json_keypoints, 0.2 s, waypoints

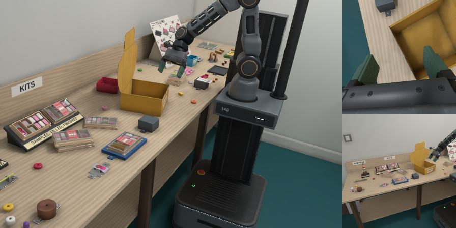R 254 -323 188, 59 -7 -81, -10 -99 1, 88. Base. Camera 1757 235 747, -85 -30 -43, -38 92 11
{"arm": {"points": [183.8, -314.9, 284.5, 259.6, -269.3, 187.1, 248.8, -376.7, 188.2]}, "base": [0.0, 0.0, 0.000]}

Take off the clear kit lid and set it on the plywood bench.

{"arm": {"points": [215.5, -311.5, 282.8, 291.3, -265.8, 185.4, 280.5, -373.2, 186.5]}, "base": [-0.1, 0.0, 0.000]}
